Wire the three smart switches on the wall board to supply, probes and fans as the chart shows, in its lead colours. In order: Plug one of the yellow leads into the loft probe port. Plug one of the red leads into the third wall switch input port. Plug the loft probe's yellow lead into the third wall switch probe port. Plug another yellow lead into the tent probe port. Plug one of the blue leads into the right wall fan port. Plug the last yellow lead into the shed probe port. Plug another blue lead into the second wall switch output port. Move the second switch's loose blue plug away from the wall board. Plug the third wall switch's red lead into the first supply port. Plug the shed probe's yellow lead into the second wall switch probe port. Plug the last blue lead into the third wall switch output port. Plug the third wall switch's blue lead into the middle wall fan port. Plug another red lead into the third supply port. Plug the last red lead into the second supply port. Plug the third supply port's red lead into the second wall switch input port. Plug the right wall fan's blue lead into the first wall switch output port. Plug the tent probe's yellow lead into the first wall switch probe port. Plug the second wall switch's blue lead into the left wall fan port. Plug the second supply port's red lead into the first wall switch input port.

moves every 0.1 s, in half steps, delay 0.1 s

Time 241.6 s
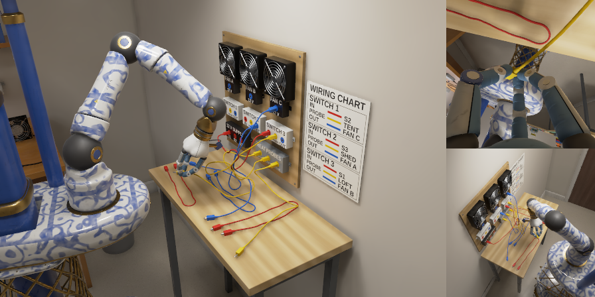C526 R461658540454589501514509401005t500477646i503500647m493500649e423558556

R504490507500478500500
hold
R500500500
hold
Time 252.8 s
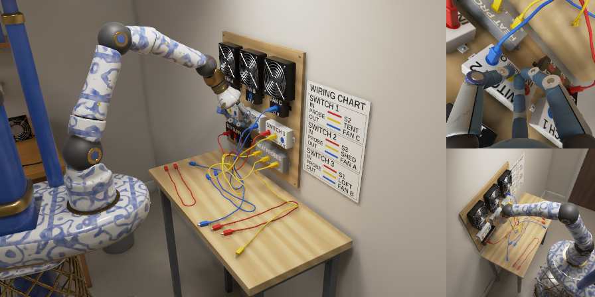C526 R514635588551586506444528578004t500483646i507504648m495500646e420550543

Rt500502500i499499498m498501501
Rt500482500i500500498m496502502
Rt500483500m495503503
Rt500484500m494504504
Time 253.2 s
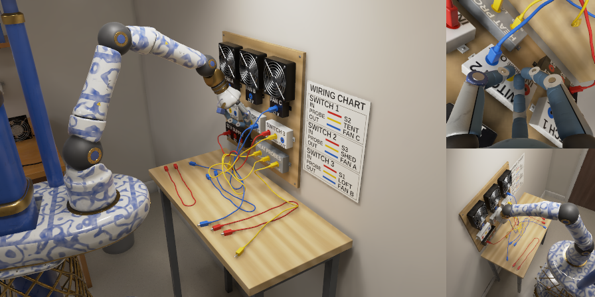C526 R514636588551586506444528578012t500472647i508505647m495500647e420550543

Rm493504504
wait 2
Rm495501501
Rm495500500
Rm496499499
Rm496498499
hold
R502500502m495498502
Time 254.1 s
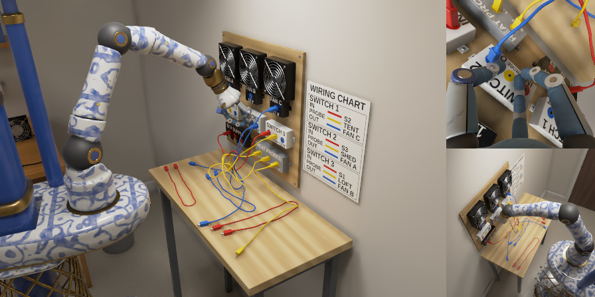C526 R514636588551586506444528578016t500466647i508504647m494500646e420549543

Rm494499503
R489500498m494499504
R468502493m494500504
R451506492497494505500m498502502
R449506493492484510500m503503499
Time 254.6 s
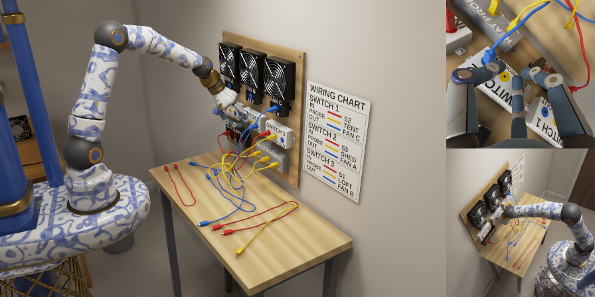C526 R508636587550586507442528577020t500466647i508504647m488500650e416547541

R458508495489476515500m504503497
R469508497486472519500m503502497
R475508499484470520500m502502498
R476508501483470518500
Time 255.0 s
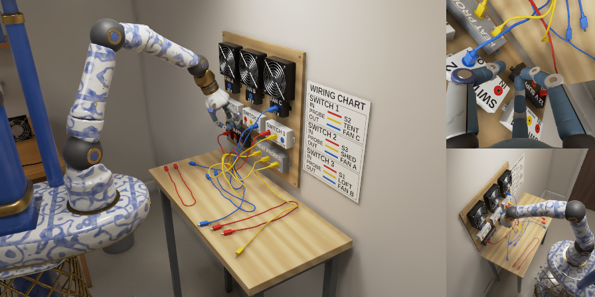C526 R500638586538592506425527560018t500466647i508504647m493503647e417546538

R476508501481470516500
R478510501481470514500
R480512500480470512500
R478512501478470511500
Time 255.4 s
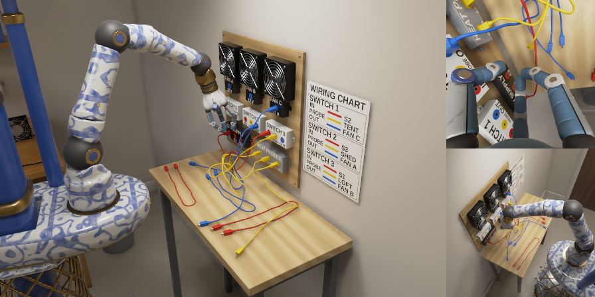C526 R494640586527596499411525537018t500466647i508504647m493504647e420548539

R478512503477470509500
R478514503477472509500
R478514503477472507500
R478514503477470505500
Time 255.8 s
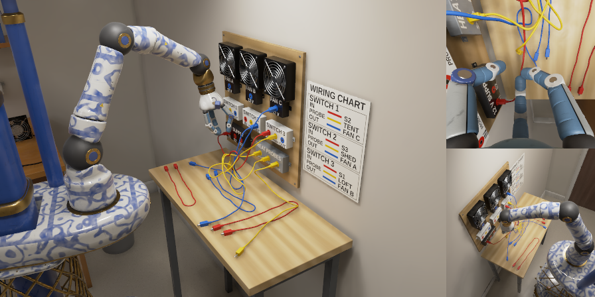C526 R489643586523597488404524512018t500466647i508504647m493504647e422550543

R478516503476470503500
R480518502476470501500
R482520502477470499500
R480520502477470499500
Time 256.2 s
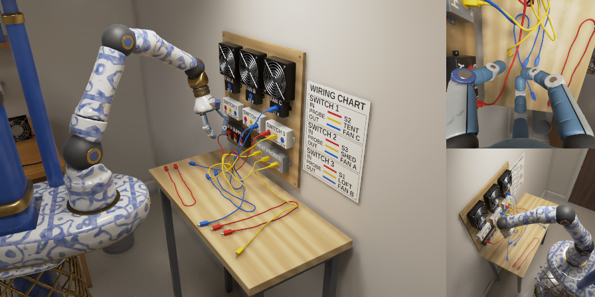C526 R485647586526593476404523485018t500466647i508504647m493504647e421552547

R480520504477472497500e486510528
R482520504476472495500
R484522503476470493500
R488524501477470491500
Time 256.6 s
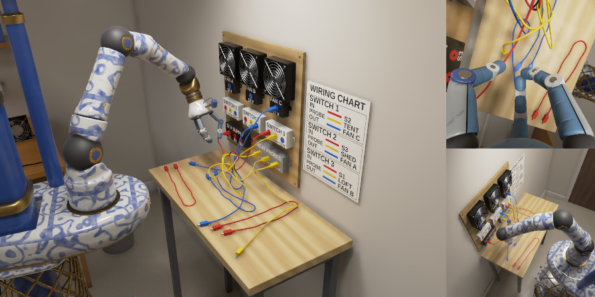C526 R481652587536587466411521460018t500466647i508504647m493504647e418554553

R488526503479470490500
R488524503479470490500
R492526502479470488500
R494528501481470486500
